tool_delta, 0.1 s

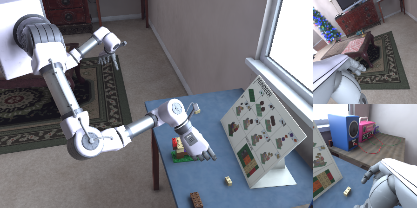R 179 772 737, 42 88 23, 40 5 -92, 31, tips 15 15 124, 23 78 126, 5 44 74, -11 40 66, -27 37 59. L -284 799 1503, 10 99 8, 65 0 -76, 96, tips 15 12 123, 26 -105 124, 5 -106 125, -16 -106 122, -40 -102 103. Base. Camera 1664, -1 59 81, 100 2 0

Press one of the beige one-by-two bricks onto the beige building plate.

R500500500t500500500i500500500m500500499r500500500l500501500 L500500500 B502453500
